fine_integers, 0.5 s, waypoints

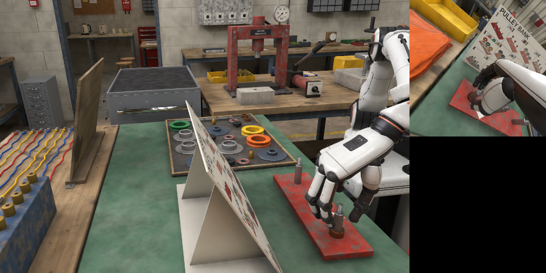R 486 556 73, 0 -1 -100, 100 -4 0, 37, tips 21 37 176, 34 95 178, 9 96 178, -14 58 93, -31 56 84. Base. Camera 854 1090 501, -12 -92 -37, -99 14 -3
48606,55630,7336,22665,21691,-80,3704,2071,3729,17626,3355,9547,17781,865,9579,17809,-1394,5760,9313,-3070,5591,8394,0,0,0

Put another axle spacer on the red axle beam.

48430,49509,14968,22402,21940,-51,3774,2086,3716,17629,3355,9647,17781,905,9629,17810,-1394,5660,9420,-3062,5592,8405,15,-5,-3
